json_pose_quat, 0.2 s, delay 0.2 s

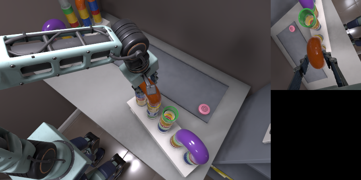R 449 -142 297, 19 -6 -98, -95 26 -20, 53. Base. Camera 223 -290 827, 32 29 -90, 60 -80 -5
{"arm": {"position": [0.449, -0.142, 0.297], "rotation": [0.058, -0.604, 0.791, -0.079], "gripper": 0.053}, "base": [0.000, 0.000, 0.000]}

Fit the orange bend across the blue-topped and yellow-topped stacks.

{"arm": {"position": [0.448, -0.143, 0.285], "rotation": [0.056, -0.603, 0.792, -0.077], "gripper": 0.047}}
